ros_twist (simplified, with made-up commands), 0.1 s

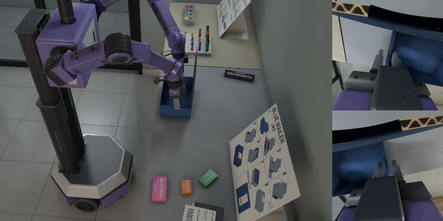R 542 -109 94, 14 -7 -99, -4 -100 7, 27. L 548 134 93, 15 7 -99, -1 -100 -7, 27. Base. Camera 552 -1223 1175, -4 70 -71, 100 7 2

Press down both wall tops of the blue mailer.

right_twist: {linear: {x: 0.003, y: -0.024, z: -0.064}, angular: {x: -0.08, y: 0.06, z: -0.04}}
right_gripper: {position: 0.027}
left_twist: {linear: {x: -0.011, y: 0.019, z: -0.073}, angular: {x: 0.05, y: 0.03, z: -0.02}}
left_gripper: {position: 0.027}
cmd_vel: {linear: {x: 0.000, y: 0.000}, angular: {z: 0.00}}
